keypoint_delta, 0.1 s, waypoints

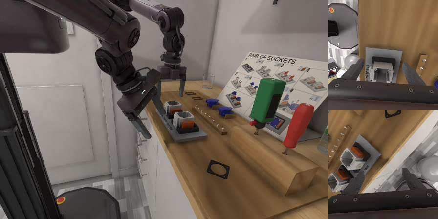R -17 233 426, 46 87 14, -40 35 -85, 90. L 36 227 663, -1 100 0, 95 1 32, 90. Base. Camera 317, 2 41 91, 100 -5 0

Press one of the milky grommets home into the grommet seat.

R503481501494521476446509501 L506494464502498500502501502 B501500500
